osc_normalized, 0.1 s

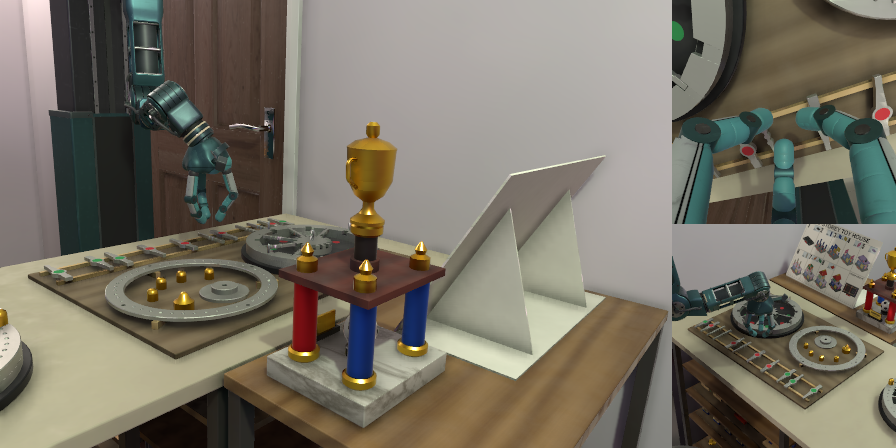R 410 -89 91, 1 3 -100, -80 -60 -3, 24, tips 0 -20 153, 18 10 153, -18 10 153. Base. Camera 1260 -828 353, -56 79 -24, 81 59 5

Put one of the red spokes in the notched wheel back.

[-0.081, -0.121, -0.015, 0.002, -0.001, -0.112, 0.67, 0.000, 0.000, 0.000, 0.000, 0.000, 0.000, 0.000, 0.000, 0.000, 0.000, 0.000, 0.000]
